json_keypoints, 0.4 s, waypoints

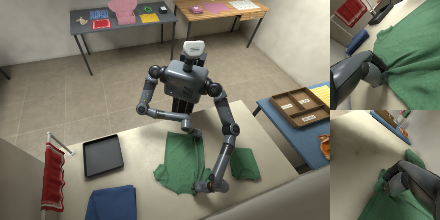R 244 202 17, -1 0 -100, -33 94 0, 0, tips 18 46 119, 25 62 125, 6 60 124, -13 55 121. L 623 324 17, 0 0 -100, -31 95 0, 0, tips 18 -46 119, 25 -61 124, 6 -60 124, -13 -55 121. Base. Camera 938 152 1252, -56 -19 -81, -36 93 4
{"right": {"points": [244.5, 202.1, 137.1, 247.0, 192.8, 17.1, 240.4, 211.6, 17.1], "thumb": [18.2, 46.4, 119.1], "index": [24.8, 61.5, 124.5], "middle": [5.6, 60.5, 124.2], "ring": [-13.3, 55.2, 121.0]}, "left": {"points": [622.6, 324.0, 137.2, 619.6, 333.2, 17.1, 625.9, 314.2, 17.2], "thumb": [18.5, -45.7, 118.9], "index": [24.8, -60.8, 124.5], "middle": [5.6, -59.9, 124.3], "ring": [-13.3, -55.3, 121.1]}, "base": [0.0, 0.0, 0.000]}

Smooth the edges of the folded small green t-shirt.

{"right": {"points": [245.3, 199.3, 147.1, 248.4, 189.0, 27.2, 241.9, 207.9, 27.0], "thumb": [22.2, 71.2, 104.9], "index": [22.8, 37.5, 114.5], "middle": [5.6, 47.5, 119.2], "ring": [-13.3, 53.9, 120.9]}, "left": {"points": [624.2, 321.9, 145.2, 620.2, 331.3, 25.2, 626.8, 312.4, 25.1], "thumb": [21.5, -70.8, 104.7], "index": [22.7, -37.7, 114.4], "middle": [5.6, -48.2, 119.0], "ring": [-13.5, -55.1, 121.1]}, "base": [-0.1, 0.0, 0.000]}
